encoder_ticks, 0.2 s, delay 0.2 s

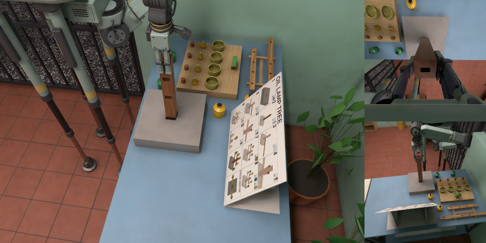R joints -30 119 58 114 49 103 -98, 486 -220 347, 0 0 -100, 1 -100 0, 39. Torso joints 619. Base. Camera 681 -918 1033, -12 57 -82, 99 16 -4
1708,3404,2704,3347,2610,3222,930,39,619,0,0,2048

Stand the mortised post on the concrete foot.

1708,3396,2715,3355,2613,3213,930,31,619,0,0,2048
